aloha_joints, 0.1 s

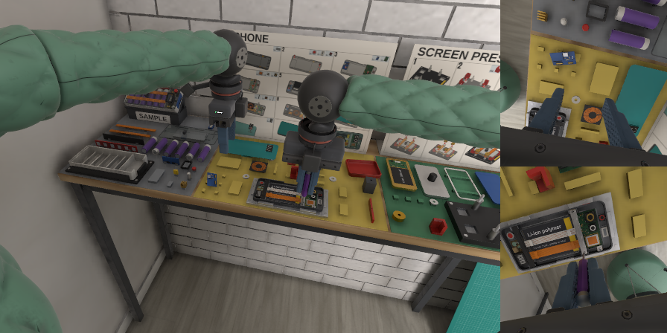R joints 106 -6 -93 80 106 -88 85, 674 348 70, 0 0 -100, 0 -100 0, 13. L joints -34 123 31 95 116 -80 -68, 756 549 98, 0 0 -100, 100 3 0, 51. Torso joints 443. Camera 190 362 488, 77 17 -62, 24 -97 3
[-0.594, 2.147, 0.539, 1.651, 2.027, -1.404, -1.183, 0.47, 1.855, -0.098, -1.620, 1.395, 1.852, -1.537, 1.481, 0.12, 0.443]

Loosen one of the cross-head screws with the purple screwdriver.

[-0.595, 2.148, 0.539, 1.651, 2.027, -1.404, -1.183, 0.47, 1.853, -0.094, -1.619, 1.397, 1.852, -1.536, 1.480, 0.00, 0.443]
